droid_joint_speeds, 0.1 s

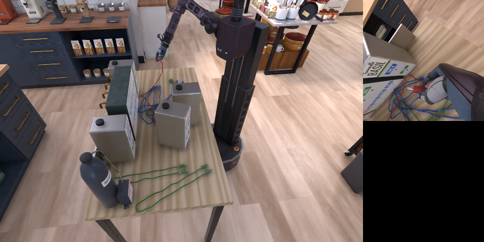R joints 6 110 -62 110 61 13 155, 368 -428 1082, 67 67 -32, 22 -59 -78, 2, tips 9 29 104, 14 50 106, 6 38 53, -9 36 47, -18 35 43. Torso joints 834. Base. Camera 1050 806 1830, -42 -57 -71, -80 60 0

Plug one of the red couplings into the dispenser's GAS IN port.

[1.62, -0.15, -0.87, 0.28, 0.42, -1.20, -0.62, 1.00, 0.000, 0.000, 0.000, 0.000, 0.000, 0.000, 0.000, 0.000, 0.000, 0.000, 0.000, 0.000, 0.000, 0.000, 0.000, -0.001, 0.000, 0.000, 0.00]
